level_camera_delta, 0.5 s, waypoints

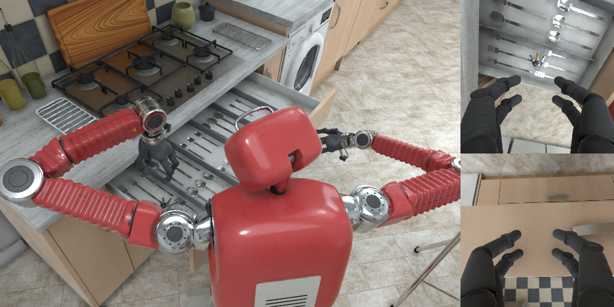R 382 944 969, -66 57 49, -60 0 -80, 51, tips 18 -33 147, 18 33 146, -18 33 146, -18 -33 146. L -184 810 672, 0 100 0, 93 0 -37, 54, tips 19 35 147, 18 -35 147, -18 -35 147, -18 35 147. Camera 1021, 4 73 68, 100 -5 0

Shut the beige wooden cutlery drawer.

R490499508500500500501t500500500i500500500m500500500r500500500 L500500499500500500501t500500500i500500500m500500500r500500500
